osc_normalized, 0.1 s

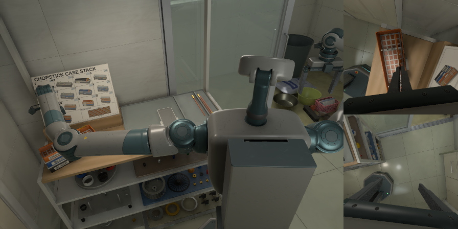R 469 -377 278, 0 0 -100, 0 -100 0, 128. L 303 880 135, 0 0 -100, 71 71 0, 4. Base. Camera -570 186 951, 78 11 -61, 8 -99 -7

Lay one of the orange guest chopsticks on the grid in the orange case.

[0.000, 0.000, 0.000, 0.000, 0.000, 0.000, -1.00, 0.003, 0.000, -0.034, 0.000, 0.000, 0.000, 1.00, 0.000, 0.000, 0.000]
